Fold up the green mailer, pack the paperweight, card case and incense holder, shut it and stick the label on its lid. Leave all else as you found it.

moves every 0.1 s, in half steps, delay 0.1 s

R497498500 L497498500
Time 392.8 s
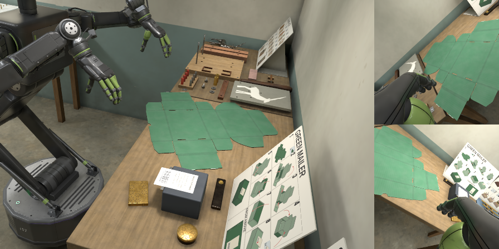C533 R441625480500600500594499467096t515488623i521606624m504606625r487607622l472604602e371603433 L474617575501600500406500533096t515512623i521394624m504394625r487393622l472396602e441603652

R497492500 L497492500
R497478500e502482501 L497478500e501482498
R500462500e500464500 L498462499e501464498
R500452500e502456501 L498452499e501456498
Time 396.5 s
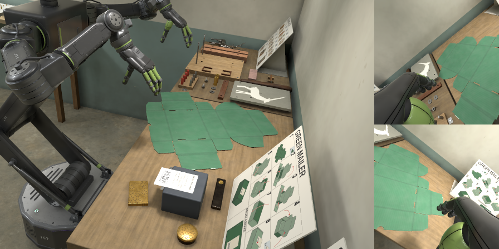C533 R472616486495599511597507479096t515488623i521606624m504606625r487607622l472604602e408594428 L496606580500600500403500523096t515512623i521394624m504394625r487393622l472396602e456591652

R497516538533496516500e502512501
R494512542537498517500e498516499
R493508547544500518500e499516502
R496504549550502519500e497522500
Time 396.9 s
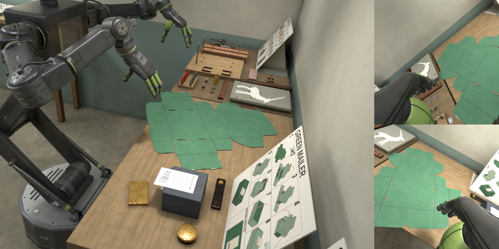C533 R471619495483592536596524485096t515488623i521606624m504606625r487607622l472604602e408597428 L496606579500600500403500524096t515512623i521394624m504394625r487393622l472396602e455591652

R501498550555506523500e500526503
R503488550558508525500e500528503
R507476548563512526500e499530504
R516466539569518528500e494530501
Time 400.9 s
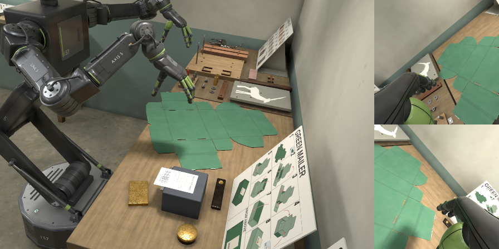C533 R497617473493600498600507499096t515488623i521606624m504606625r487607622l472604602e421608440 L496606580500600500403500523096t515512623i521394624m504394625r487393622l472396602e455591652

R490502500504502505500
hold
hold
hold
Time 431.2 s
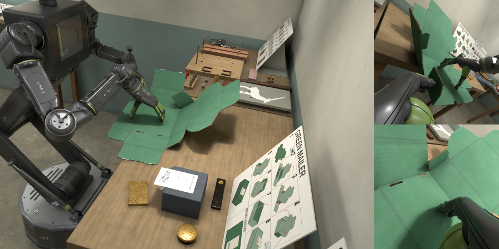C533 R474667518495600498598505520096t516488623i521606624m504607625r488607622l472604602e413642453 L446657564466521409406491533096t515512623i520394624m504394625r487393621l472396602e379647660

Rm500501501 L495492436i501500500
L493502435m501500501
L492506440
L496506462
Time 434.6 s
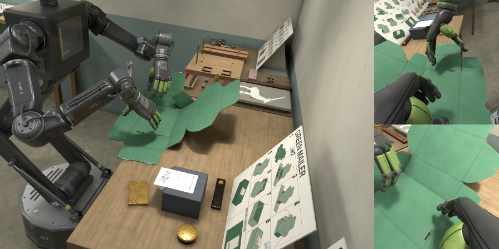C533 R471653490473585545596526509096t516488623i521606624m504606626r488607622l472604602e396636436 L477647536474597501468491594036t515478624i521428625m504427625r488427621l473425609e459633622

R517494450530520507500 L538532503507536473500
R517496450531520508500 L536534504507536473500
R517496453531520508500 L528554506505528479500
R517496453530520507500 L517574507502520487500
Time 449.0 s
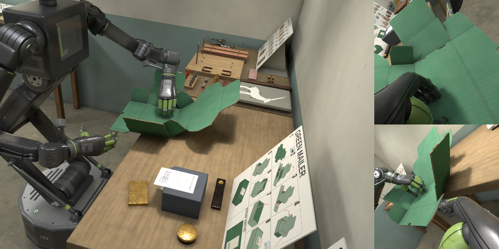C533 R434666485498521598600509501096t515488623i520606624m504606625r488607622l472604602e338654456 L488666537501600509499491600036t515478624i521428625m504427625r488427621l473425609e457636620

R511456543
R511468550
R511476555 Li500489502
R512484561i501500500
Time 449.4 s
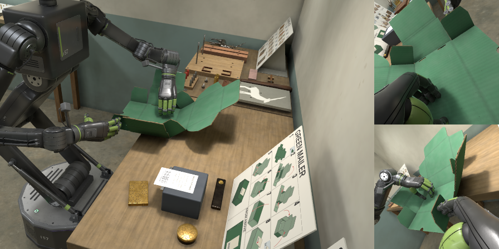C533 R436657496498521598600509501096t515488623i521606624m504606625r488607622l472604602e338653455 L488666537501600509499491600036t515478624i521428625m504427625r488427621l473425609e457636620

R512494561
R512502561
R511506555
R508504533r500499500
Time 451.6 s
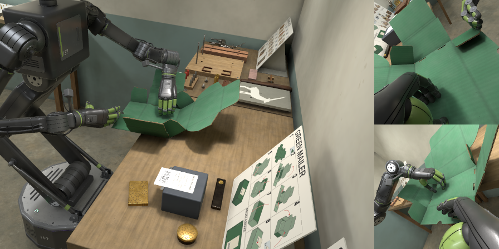C533 R429657514500519598599513497096t515488623i522606624m504606625r487608622l472605602e332653460 L488666537501600509499491600036t515478624i521428625m504428625r488427621l473425609e457636620

R474542553511512505500r500499500
R491558553512514504500r501499500
R502570541510514503500 Lm501500500
R510572530509512502500
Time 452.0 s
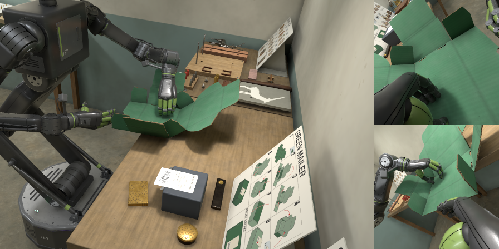C533 R424669526511510599598517488096t515488623i522606624m504606625r487606622l472605602e320653477 L488666537501600509499491600036t515478624i521427625m504428625r488427621l473425609e457636621

R525546513504508501500
R537514500
R542500494499502502500
R541496495 Lm499500500
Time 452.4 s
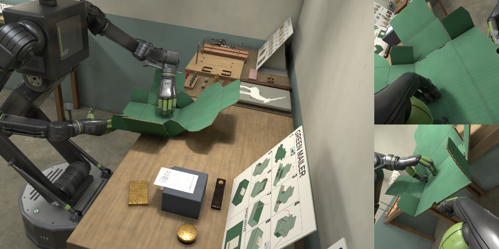C533 R430675528514508599597518484096t515488623i522606624m504606625r488606622l472605602e324657481 L488666537501600509499491600036t515478624i521427625m505428625r488427621l473425609e457636621

R528474498 Li501491502
R517450497
R515440496498500499500i500500501
R519440494496498499500
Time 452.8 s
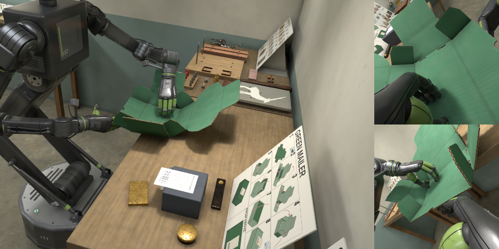C533 R435668527515508598597519484096t515488623i520606624m504606625r488606622l472605602e328659479 L488666537501600508499492600036t515478624i521428626m504428625r488427621l473425609e457636621

R528444493492494501500
R537448490487488501500
R545454489477484501500e586520454 Li500491501
R549462487473484500500i502503499e596516454
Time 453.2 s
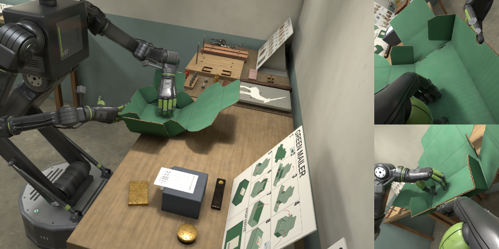C533 R442656525507519598598519489096t515488623i521603625m502605625r488606622l472605602e342662469 L488666537501600508499492600036t515478624i521428626m504428625r488427621l473425609e457636621

R534478490481490499500i500503499m502502500e566508467
R514494495m502503500 Li501491500
hold
R503500500498500499500m502503499
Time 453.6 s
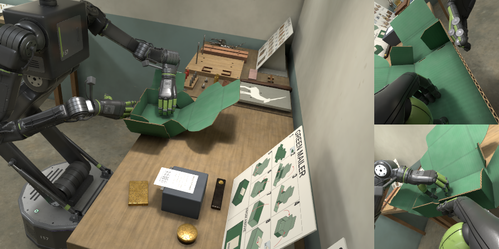C533 R446654524503527596598518492096t515488623i521606624m503605626r488606622l472605602e350663465 L489666537501600508499492600036t515478624i521427625m504428625r488427621l473425609e457636621

R503500500m502503499
Rm502503499
L496522505
Rm502503499 Li501492502
hold
Li501492502
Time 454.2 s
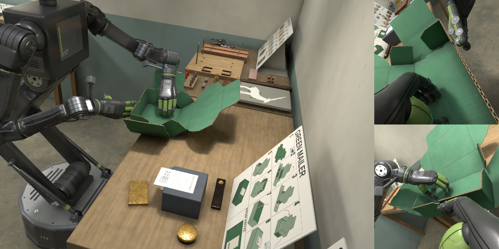C533 R446653524504527596598518491096t515488623i521606624m504606626r488606622l472605602e350663465 L489666537501600508499492600036t515478624i521427625m504428625r488427621l473425609e457636621

R503488500492494501500t500516501i500488501m500489499r500488500l500491505
R500466497474484505500m500488500
R500454497461478509500t499508501i500487500m500488500r500489500l500491504
R502454497458478509500t499504500i500496500
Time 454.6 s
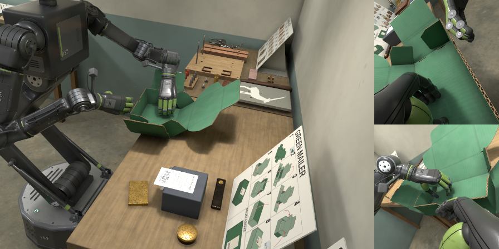C533 R445648523494542590598521497075t515502624i521593625m504593626r488594622l472595607e362661456 L489666537501600508499492600036t515478624i521427625m504428625r488427621l473425609e457636621

R507458498457480508500t500503500i500499500m500501500r500496500l500496501 Li501493502
R511464495456480505500t500509500i500499500m500501500
R514470495456482502500t501512501i500495501m500498500 Li501492501
R518480496456482500500t500498500i500498500l501498501 L495522506
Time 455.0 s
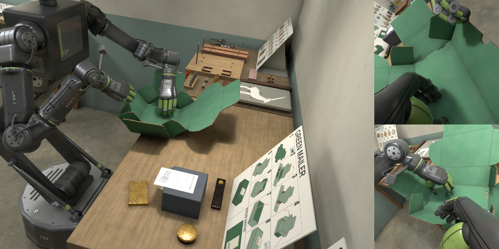C533 R446641522482565574597525502068t515508624i521590625m504593625r488590622l472591608e382655449 L489666537501600508499492600036t515478624i521428626m504428625r488427621l473425609e457636621

R521488495455484497500m500497500e596456504
R521494495455484494500e584454504
R515508496458488489500i500501500l500501500e555450486
R506528495466496482500e519468481
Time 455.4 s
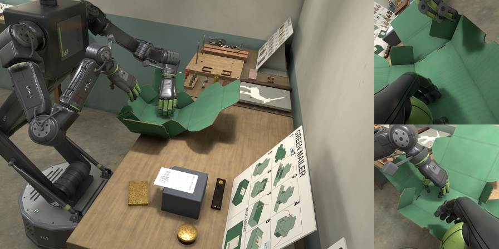C533 R451640519477586545597523505069t515505624i521589625m504589625r488590622l473589609e404644448 L489666537501600508499492600036t515478624i521428625m504428625r488427621l473425609e457636621

R502542494469500478500l500502500e497492490 Li500492501
R502546494469500478500
R506548495471502479500
R512554497471508479500 Lm501500500
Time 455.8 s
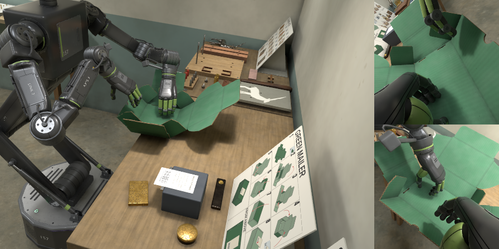C533 R452649517492597523600508502070t515504624i521589626m504589625r488590622l473590609e406640445 L489667537501600508499492600036t515478624i521427625m504428625r488427621l473425609e457636621

R510558497471514479500
R504560495472514477500
R505550496479510482500 Li500493502
R513534499490506490500
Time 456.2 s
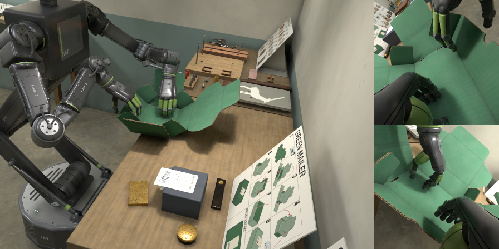C533 R455664515510600500599490492070t515504624i521589626m504589625r488590622l473590609e403646449 L489666537501600508499492600036t515478624i521427625m505428625r488427621l473425609e457636621

R527520500 L496520505
R537512500 Lm499500500
R543504499501500508500
R543496499502500524500
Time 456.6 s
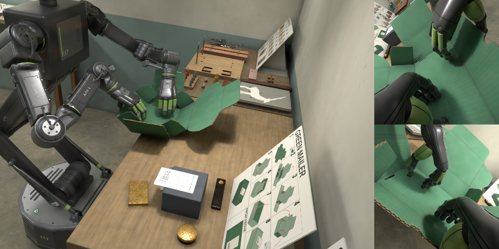C533 R461667515510599499599490492071t515504624i521589626m504589625r488590622l473590609e403647450 L489666537501600508499492600036t515478624i521428626m504428625r488427621l473425609e457636620

R543494499502500534500
R544504495503500540500t501503501
R535510496502500531500e535480516
R520508497501500516500t501504501 Li501493501
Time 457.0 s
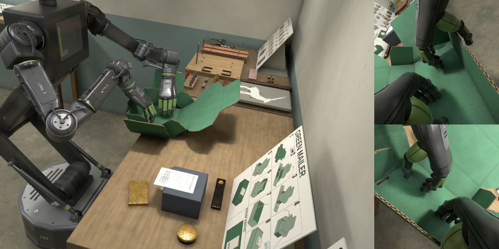C533 R468666514485599501599515492073t515501624i521589626m504589625r488590622l473590609e413643455 L489666537501600508499492600036t515478624i521428626m504428625r488427621l473425609e457636620

Rt501505501
hold
Li501493500
R500508500t501504500
R500512500
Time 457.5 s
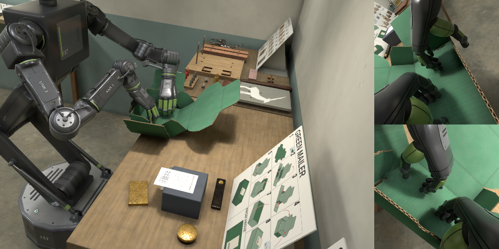C533 R469666514482598502598518492070t515504625i521589626m504589625r488590622l473590609e415641455 L489666537501600508499492600036t515478624i521427625m504428625r488427621l473425609e457636620

R500514500
R500516500
Rm500502500 L496522505
R498516499t500501501 Li501494502
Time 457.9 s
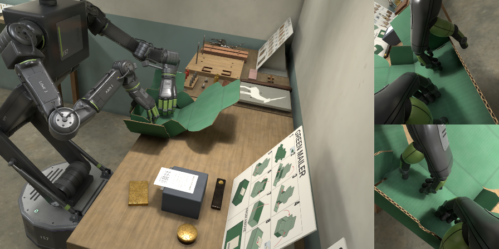C533 R470666514484599502598516492067t515506624i521588625m504587625r488590622l473590609e415642455 L489667537501600509499491600036t515478624i521427625m504428625r488427621l473425609e457636620

Ri501502500m500503500 Lm501500501
hold
Ri501503500m500503501 Li500494502
R498518499m500503501 Lm500499500
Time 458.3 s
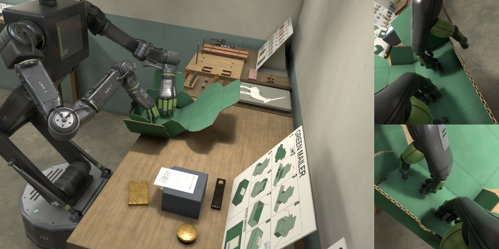C533 R470667514484599502598516492069t515504625i521588625m504588625r488590622l473590609e414642455 L489666537501600508499492600036t515478624i521428625m505428626r488427621l473425609e457636620

R502518501 L499522504
R506518502501504506500m500504501 L506524505506504502500
R510520503501506506500t501502500i501504500 L514524505506506502500
R515518503498506506500 L520522507506506502500
R516518505498506506500i501507500m500507501 L524522505507506500500
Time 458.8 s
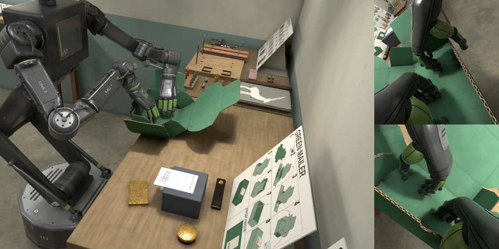C533 R471667515485599502598515489066t515505625i521586626m504586625r488590622l473590609e415642457 L489666537501600508503492600036t515478624i522428626m504427625r488427621l473425609e458635619

R516520505500506507500t501501500 L524522505507504500500i499493501
R510520503500504507500i501508500m500507501 L518522506506502499500
Ri501508499m500507501
Ri501508499 Li499493500
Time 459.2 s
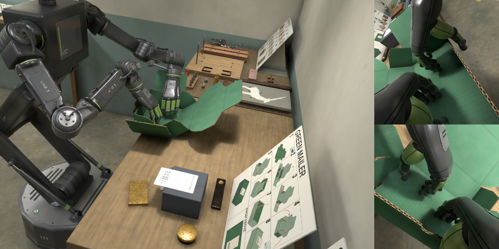C533 R473667516486599503598515485068t515505625i521588626m504589625r488590622l473590609e417642458 L493666537501600508506492599036t515478624i522428626m504427625r488427621l473425609e459634618

Ri500507499m500506501 Li498493500
R501520498t500500499m500506501
L504488501504500501500t500512500i498481500m500488500r500488500l500489500
L506464502506498502500t500524500i497469498m500472499r500478500l500481498
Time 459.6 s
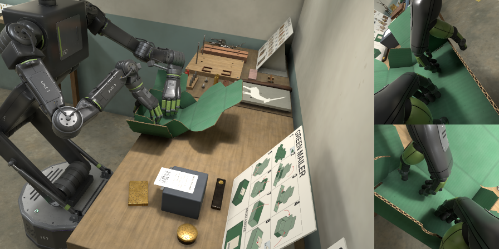C533 R474667516486599503598514485069t515505624i521589625m504589625r488590622l473590609e417642458 L493666537501600509507491599044t515481625i520420626m504424625r488424622l473422610e459634618

L503438502504496501500t500531498i499469496m500473500r500475501l500476494
Rt501500501i500507500m500507502 L500422507503492502500t500522498i501487499m500479499r500481500
L498408513502482507500i502500501m500491500l499492496
Ri500504500 L493400520502470514500i501502501r500493499l499495497
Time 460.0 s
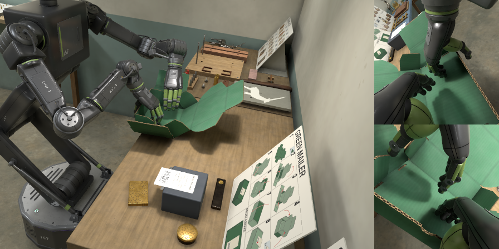C533 R474667516486599503598514485072t515504624i521592625m504590625r488590622l473590609e417642458 L493650539498599511499489599096t515512623i520394624m504394625r487397622l473400604e463627618

Ri499502500 L504410532500464520500l499496498
Rt500501500 L523434549497464525500
Ri499501499 L538456563493464527500
Ri499500499 L545464568490464527500
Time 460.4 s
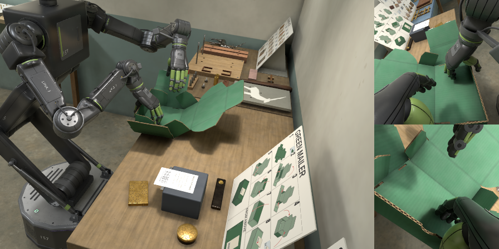C533 R474667516486599502598514486072t515504624i521592625m504590625r488590622l473590609e417642458 L496634549478597505474489596096t515512623i521394624m504394625r487393621l472396602e464621623

L546466569490464527500
Ri500498501 L546468569490464527500
Rt500502501i501497501 L548474567490464527500
L551482562489464525500
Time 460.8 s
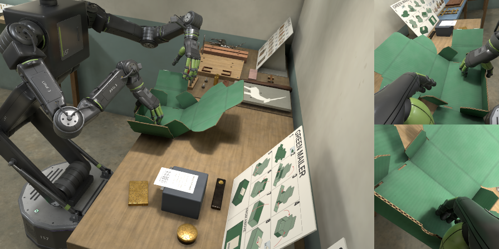C533 R474667516486599502598514485072t515503624i520592625m504590625r488590622l473590609e417642458 L504628562461592491454489588096t515512623i521394624m504394625r487393621l472396602e464619629

Ri501496501m500506502 L557502554487462518500
Ri500498500m500503501r500496500l499498500 L562526543486460509500
Rt500505500i500496500m500499500r500495500l499496500 L567542537485458507500
Rt500511500i500494500m500497500 L568546535485456507500
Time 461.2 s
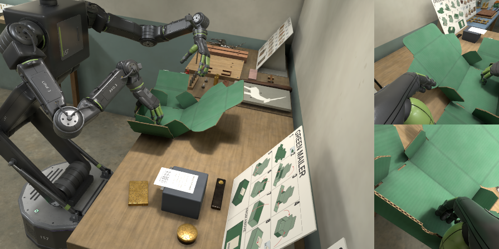C533 R475667516486599502598514485070t515505625i521591625m504589625r488587622l473586610e417642458 L519631573457583465428492569096t515512623i521394624m504394625r487393621l472396602e461620634

Rt501514500i500492501m500497500 L568546535485456507500
Rt501507500i500494501 L568544535486456505500
Rt500501500i500496501m500499500l499504498 L561552532488458503500
Rt500497500m500501500 L547564527486464502500e480528510
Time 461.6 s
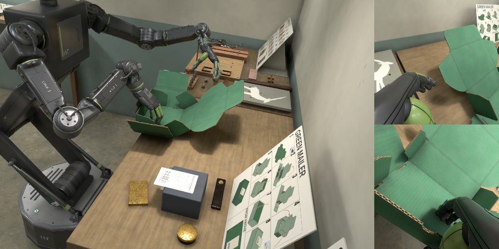C533 R474667516487599503598514485062t515512625i520591625m504586625r488585622l473583611e417642458 L535641580468576443410494543096t515512623i521394624m504394625r487393621l472396602e458624635

Rt500496500i501497500 L529580521487470498500
Rt500496500i501498500m500502500 L510594517489474495500
Rt500497500 L479580502487484498500
Rt500498500i501499501 L446542483484498505500
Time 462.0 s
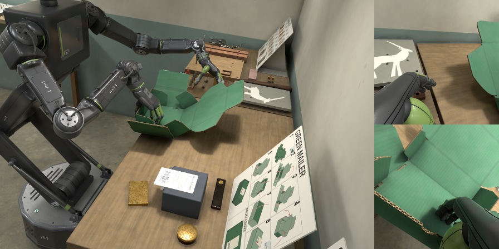C533 R475667516486599503598514485067t515507624i520591625m504587625r488585622l473584611e417642458 L539657583480571432404498527096t515512623i521394624m504394625r487393621l472396602e453632637

L437508464479506512500
Rt500499500 L452494447473506517500
L472494437466506522500
R492520497500500510500 L487498433465506527500
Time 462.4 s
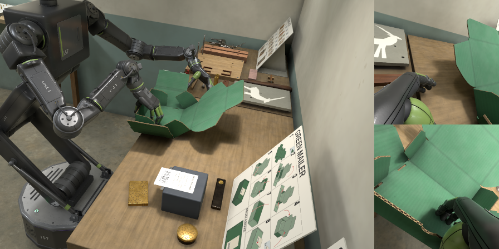C533 R474667516486599503598514485070t515504624i520592625m504588625r488585622l473584611e417642458 L527659574471554421405494530096t515512623i521394624m504394625r487393621l472396602e445640639

R492522497 L492498432467506528500
L492494432473506527500
Ri501499500 L487492433477504525500
L481490439479504525500
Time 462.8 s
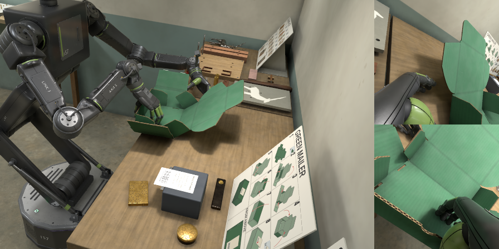C533 R475667516486599503598514485071t515504624i520591625m504588625r488585622l473584611e417642458 L525657560459528413409482538096t515512623i521394624m504394625r487393621l472396602e448644628

L475488447484504525500
Rm500501501 L469482455490506527500
L467482461495512531500
L471488469501520533500t501500500
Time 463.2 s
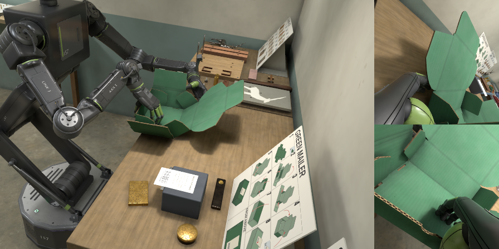C533 R475667516486599503598514485071t515504624i521592625m504588625r488585622l473584611e417642458 L518654549451509413416468544096t514512623i521394624m504394625r487393621l472396602e448646623

L481492476501520526500
L491496488501510513500i501500500
hold
hold
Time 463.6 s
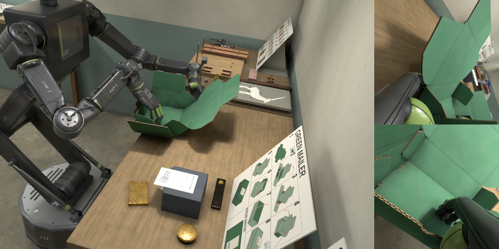C533 R475667516486599503598514485071t515503624i521591625m504588625r488585622l473584611e417642458 L515652545441501419427456552096t515512623i521394624m504394625r487393621l472396602e452644619

Lt502500500
Li500501500
L500498497
L497498498t501499500i500503501
Li500506502
Li499507502
